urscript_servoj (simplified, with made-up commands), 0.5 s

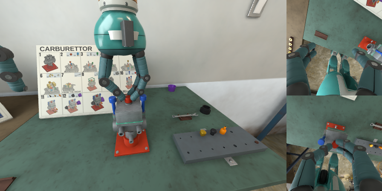R joints 90 34 -68 101 -93 93 -21, 402 -5 179, 0 0 -100, 28 -96 0, 8, tips 0 -13 145, 12 11 146, -12 12 146. L joints 85 79 -67 124 -81 87 -5, 369 239 221, 0 -1 -100, 35 -94 1, 95, tips 0 56 146, 12 -55 147, -12 -56 147. Torso joints 482. Base. Head -9 29. Camera 198 -14 284, 87 -13 -48, -15 -99 0
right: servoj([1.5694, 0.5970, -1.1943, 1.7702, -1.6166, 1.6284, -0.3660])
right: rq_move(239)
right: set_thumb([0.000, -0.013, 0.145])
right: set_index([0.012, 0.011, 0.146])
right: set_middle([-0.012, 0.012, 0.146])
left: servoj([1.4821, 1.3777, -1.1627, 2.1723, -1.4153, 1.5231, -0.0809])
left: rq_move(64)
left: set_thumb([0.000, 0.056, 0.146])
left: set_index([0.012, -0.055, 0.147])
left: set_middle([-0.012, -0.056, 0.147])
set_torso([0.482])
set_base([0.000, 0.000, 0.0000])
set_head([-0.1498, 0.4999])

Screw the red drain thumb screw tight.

right: servoj([1.5502, 0.5981, -1.1744, 1.7760, -1.6329, 1.6376, 0.7006])
right: rq_move(255)
right: set_thumb([0.000, -0.009, 0.143])
right: set_index([0.012, 0.007, 0.145])
right: set_middle([-0.012, 0.007, 0.145])
set_base([0.000, 0.000, 0.0001])
set_head([-0.1472, 0.4990])
